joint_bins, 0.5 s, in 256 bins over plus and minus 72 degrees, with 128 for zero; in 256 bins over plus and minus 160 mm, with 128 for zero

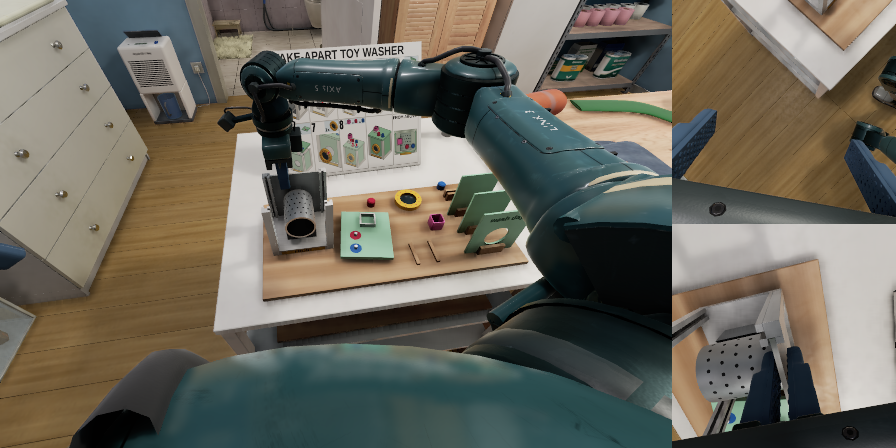R joints 86 29 -91 74 -92 87 -25, 557 -168 129, 0 -1 -100, 94 -34 0, 8. L joints 129 53 -104 119 -69 74 -16, 412 154 339, 26 -25 -93, -96 -19 -22, 110. Torso joints 371. Base. Head -29 49. Camera 98 -38 524, 58 -32 -75, -48 -88 0

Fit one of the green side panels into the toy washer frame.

129 128 128 128 128 129 128 59 128 128 128 128 128 128 128 255 128 128 128 128 128 128
